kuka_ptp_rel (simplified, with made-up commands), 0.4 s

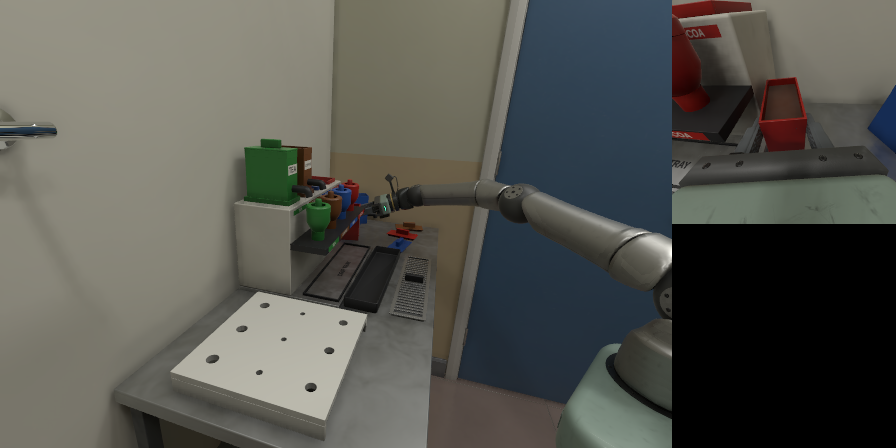R joints 30 78 44 35 32 47 -91, 887 -90 117, 70 64 -32, 67 -74 0, 56. Torso joints 407. Base. Camera 80 697 437, 72 -62 -31, -64 -77 3

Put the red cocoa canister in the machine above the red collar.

PTP_REL {A1 4.45, A2 -11.71, A3 -6.51, A4 8.04, A5 -3.62, A6 1.91, A7 10.38}
GRIP(45.7)
